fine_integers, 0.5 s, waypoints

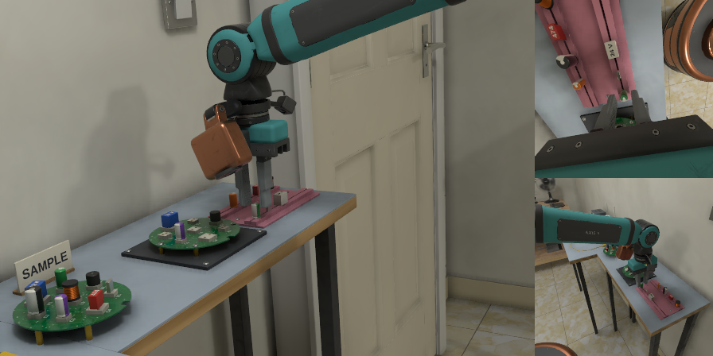R 647 -39 41, 0 0 -100, -100 8 0, 26. Camera 151 875 342, 44 -86 -25, -89 -44 -7
64678,-3904,4093,21272,-23093,-40,2594

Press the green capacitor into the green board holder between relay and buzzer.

64652,-3915,2690,21275,-23096,-39,2594
